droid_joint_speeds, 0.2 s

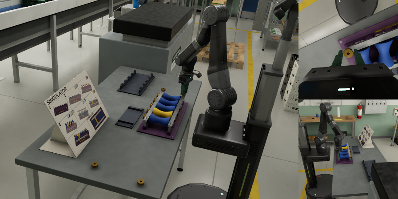R joints 35 25 115 0 40 163, 296 -242 92, 0 0 -100, 31 95 0, 36. Torso joints 484. Base. Camera 86 1586 916, 21 -87 -44, -96 -27 9

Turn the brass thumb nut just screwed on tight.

[-0.02, 0.01, 0.00, -0.01, -0.01, -1.80, 0.67, 0.000, 0.000, 0.000, 0.00]
